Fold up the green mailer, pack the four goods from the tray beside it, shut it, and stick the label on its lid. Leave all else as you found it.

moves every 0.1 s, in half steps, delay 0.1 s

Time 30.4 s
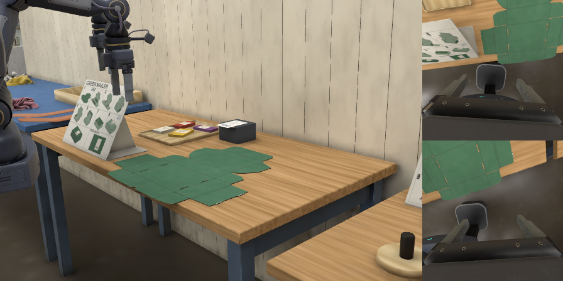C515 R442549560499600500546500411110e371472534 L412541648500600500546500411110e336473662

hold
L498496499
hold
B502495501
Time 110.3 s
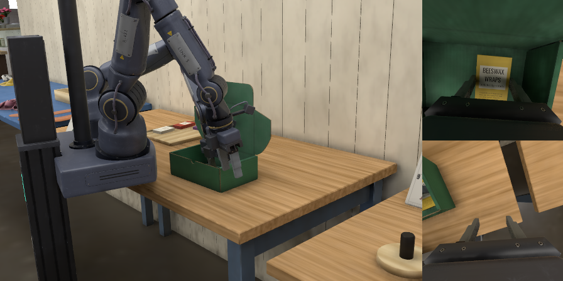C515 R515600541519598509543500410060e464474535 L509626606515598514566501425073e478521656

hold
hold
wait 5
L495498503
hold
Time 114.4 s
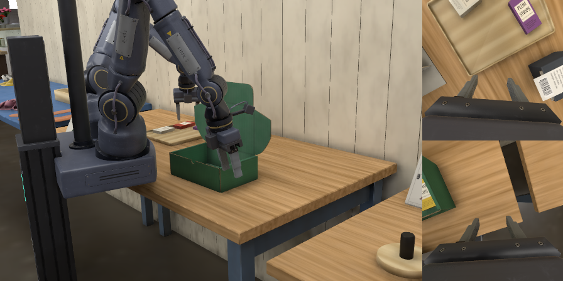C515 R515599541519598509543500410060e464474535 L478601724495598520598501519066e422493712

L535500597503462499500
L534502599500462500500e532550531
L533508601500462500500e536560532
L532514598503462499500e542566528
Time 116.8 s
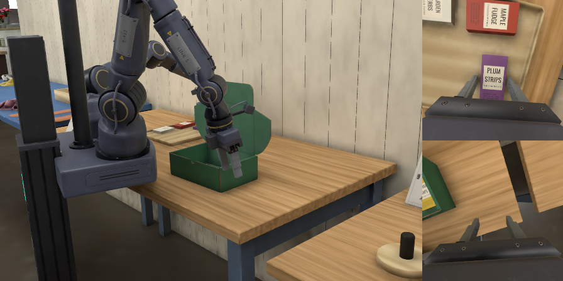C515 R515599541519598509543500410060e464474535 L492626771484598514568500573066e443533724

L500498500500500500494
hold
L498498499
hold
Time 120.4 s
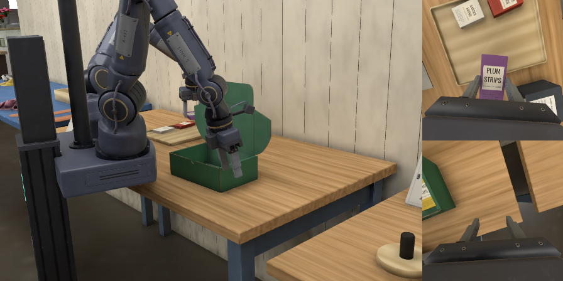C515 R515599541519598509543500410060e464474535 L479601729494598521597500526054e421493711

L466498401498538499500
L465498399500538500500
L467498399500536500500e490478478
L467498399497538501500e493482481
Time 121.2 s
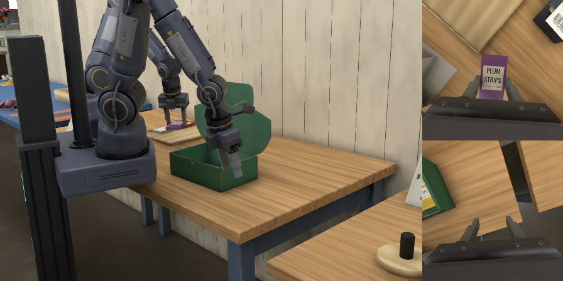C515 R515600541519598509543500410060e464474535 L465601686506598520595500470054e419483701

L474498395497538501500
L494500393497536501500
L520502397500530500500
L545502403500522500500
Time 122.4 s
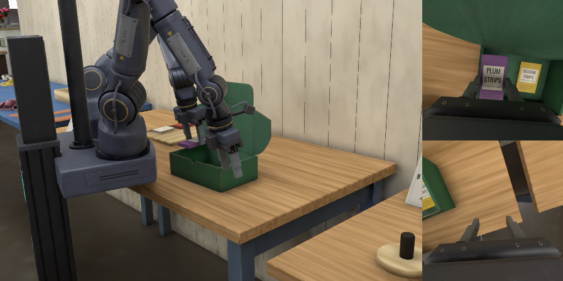C515 R515600541519598509543500410060e464474535 L491602626515598514568500427054e462499675

L511500485500504500500
hold
hold
hold
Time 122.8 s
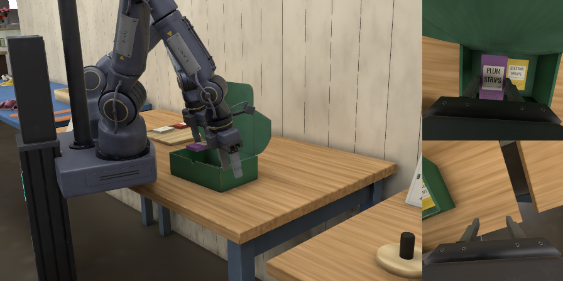C515 R515600541519598509543500410060e464474535 L495603622515598514566500425054e463500674

hold
hold
L497498503
hold
hold
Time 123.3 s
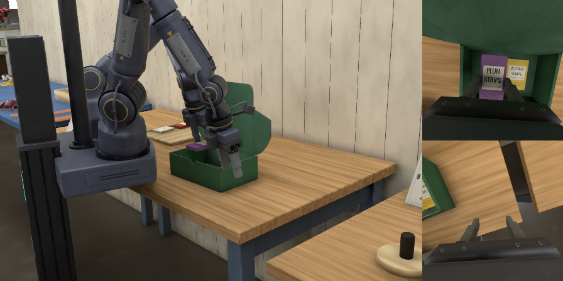C515 R515600541519598509543500410060e464474535 L495603622515598514566500425054e463500674

hold
L497538501
L497576503501500498500e534542484
L497594503e541554482
L497586501
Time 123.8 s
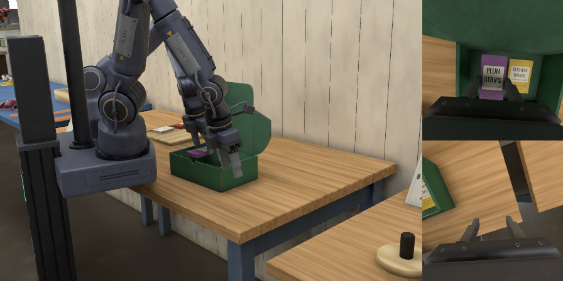C515 R515600541519598509543500410060e464474535 L495614623515598514566500425054e469507671

L496558499
L496530501
L497514501
L497514501498500499510
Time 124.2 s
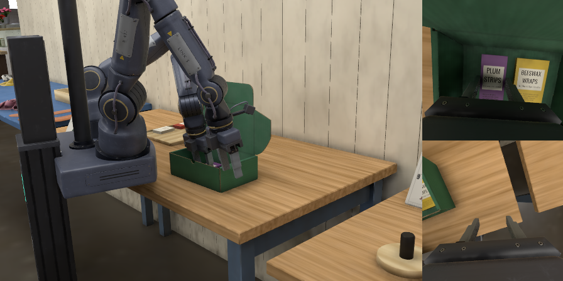C515 R515600541519598509543500410060e464474535 L495625623516598514566500425054e472512668

L498510499498498499509
L497502501
L497500501500500500500
hold
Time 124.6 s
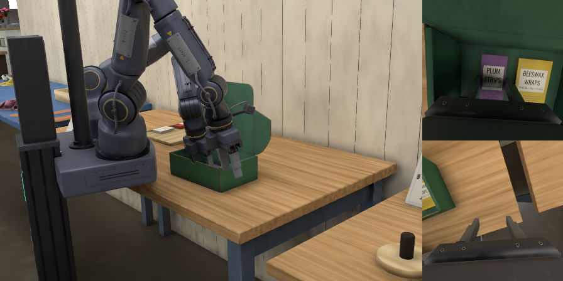C515 R515600541519598509543500410060e464474535 L495627623516598514567500426063e473513668

hold
hold
hold
L500452500
L497406501e463444526
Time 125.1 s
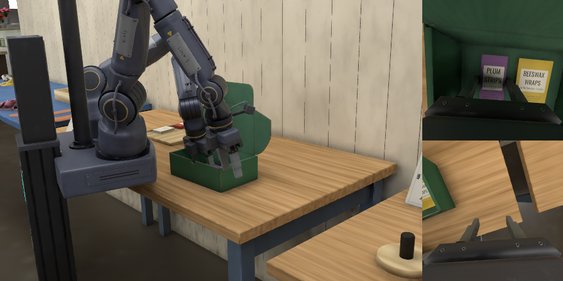C515 R515600541519598509543500410060e464474535 L495623623516598514567500426063e471511669

L491388508e451436535
L481398519e448440540
L462426542e443446547
L442456566500498500500e436452556
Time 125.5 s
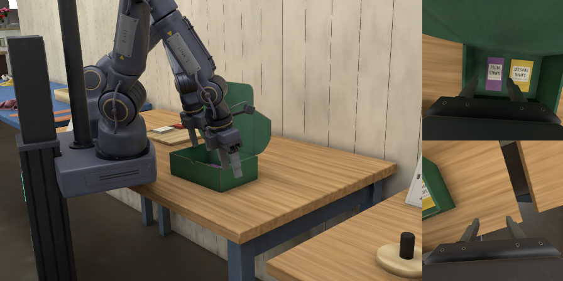C515 R515600541519598509543500410060e464474535 L491602627516598513567499426063e460497678

L431482581e434462557
L427496584e435468555
L425504585502498501500e432472550
L425504585e427472546
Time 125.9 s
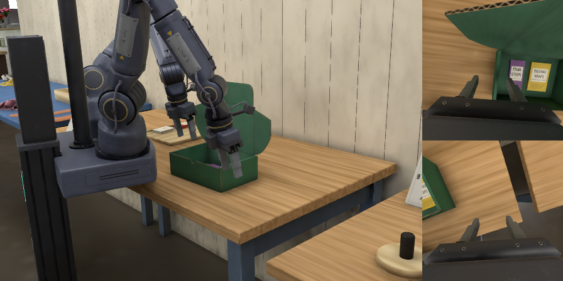C515 R515600541519598509543500410060e464474535 L474601647516598514568499427063e445490690

L427504586499498502500
L431502587499496502500
L443502595
L458502602
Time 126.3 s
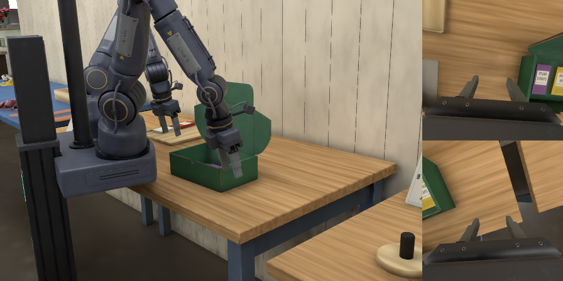C515 R515600541519598509543500410060e464474535 L462601664515598514569499428063e426484698

L479502607500498500500
L498500608
L505498611502498501500
L507498611502498501500
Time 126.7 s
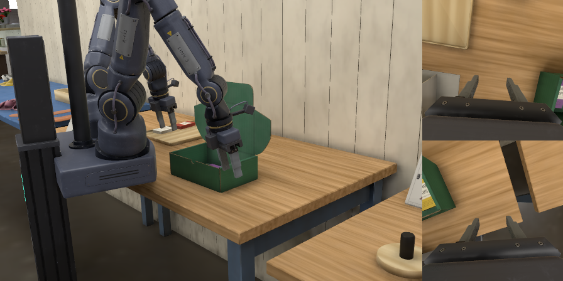C515 R515599541519598509543500410060e464474535 L460601687515598514570499429063e410481701

L509498612e463508518
L508498609e470512522
L507498611503498499500e476514522
L508498609e482518524
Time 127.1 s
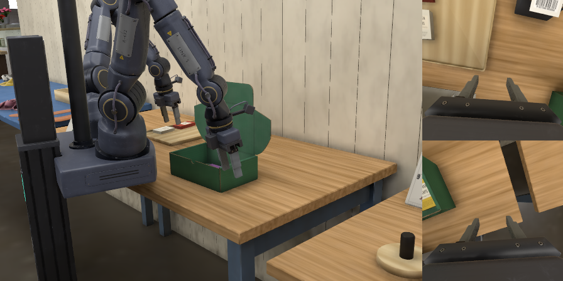C515 R515599541519598509543500410060e464474535 L462601711515598514571499429063e403484705

L509498612500498500500
L508498609500498500500
L508498609
L508498609
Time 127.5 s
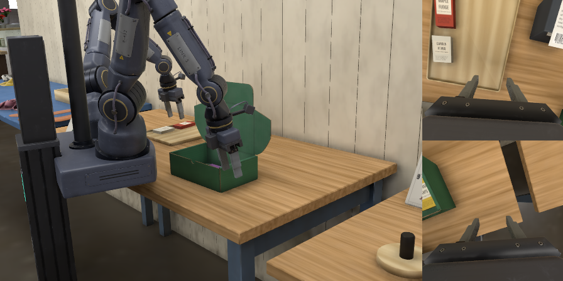C515 R515599541519598509543500410060e464474535 L464601735515598514572499431063e400489712

L510498610502498501500
L508500607e499546542
L508504609
L508510609501498498500
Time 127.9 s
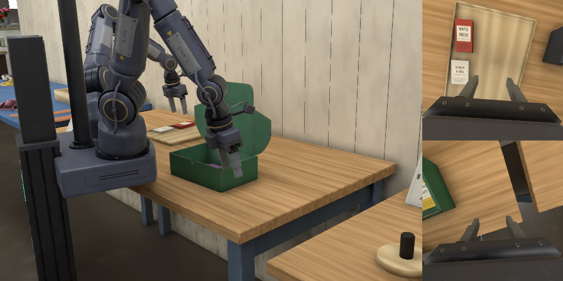C515 R515599541519598509543500410060e464474535 L465602759514598514573500431063e400499721

L510514608
L508518607502498501500
L508520609502496501500
L510518602
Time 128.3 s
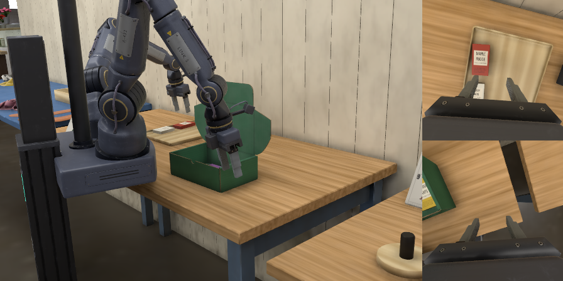C515 R515599541519598509543500410060e464474535 L467606783514598514574499433063e404514730

L506510563
hold
hold
hold
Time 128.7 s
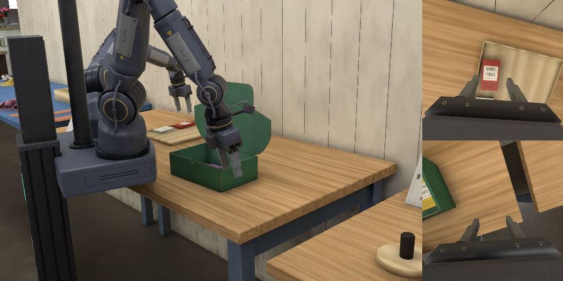C515 R515599541519598509543500410060e464474535 L468607791514598515574499433063e407519732

hold
hold
L501498498
L501498496
hold
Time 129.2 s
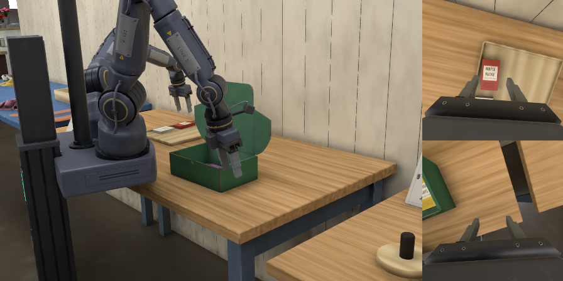C515 R515599541519598509543500410060e464474535 L468607791514598515574500433063e407519732

hold
hold
L498498499500484500540e500502500
L497498501500468500540
L498498499500462500540
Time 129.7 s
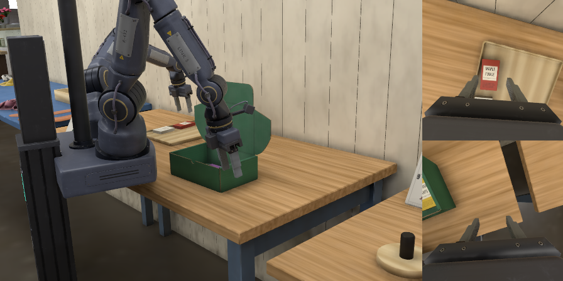C515 R515599541519598509543500410060e464474535 L468607791513598516579500439063e408519732

L498496499500462500540
L498498499500462500533
L496498501500462500500
L498496499500462500500
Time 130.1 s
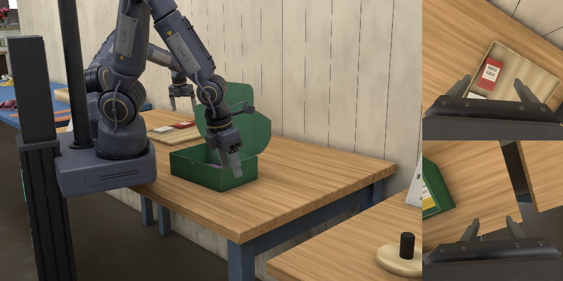C515 R515599541519598509543500410060e464474535 L468607791508598519593500464110e412517731

L497496501500462500500
L498498499500462500500
L496498499502462501500
L496498499502462501500
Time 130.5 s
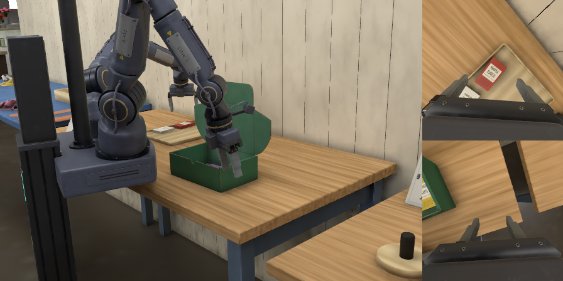C515 R515599541519598509543500410060e464474535 L468607791502598520600500491110e416517730

L496498501500462500500
L498498499500462500500
L496498499500462500500
L499498497500462500500e513508500
